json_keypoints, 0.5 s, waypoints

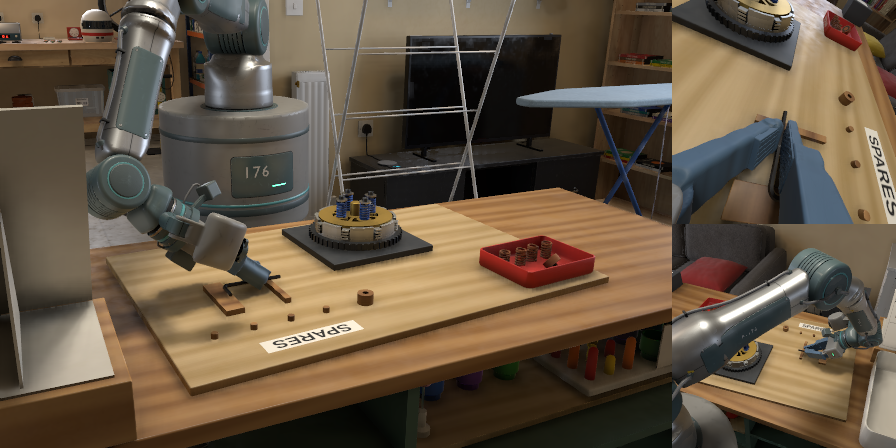R 595 -201 34, 10 77 -63, 99 -2 13, 4. Base. Camera 1463 -563 431, -82 47 -32, 49 87 1
{"arm": {"points": [583.0, -294.3, 109.4, 583.1, -201.2, 32.7, 606.8, -201.7, 35.8]}, "base": [0.0, 0.0, 0.000]}

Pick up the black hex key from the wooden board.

{"arm": {"points": [554.4, -213.1, 221.0, 566.0, -163.0, 112.1, 585.5, -167.3, 114.0]}}
